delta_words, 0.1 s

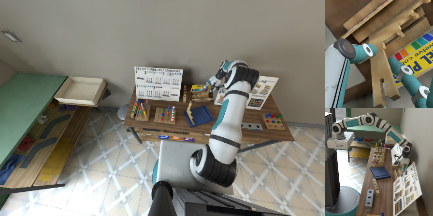R 430 778 663, -14 99 -1, -5 0 100, 20, tips 0 -18 147, 113 -37 129, 11 15 147, -11 15 147, -113 -37 128. Base. Camera 902, 0 86 51, 100 0 0

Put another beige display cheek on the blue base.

R down 6 tipaway 0 open 1t500500500i500500500m500500500r500500500l501501501
